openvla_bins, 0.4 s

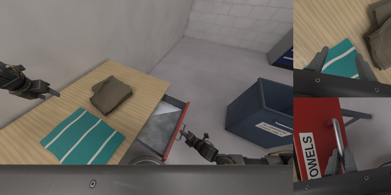R 260 257 721, -36 -19 91, 57 73 38, 12. L -507 -9 512, -8 32 95, 97 -18 14, 61. Base. Head 0 52. Camera 1417, 0 -62 -79

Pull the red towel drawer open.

131 129 127 128 128 128 1 128 128 128 128 128 128 141 128 128 128 128 128
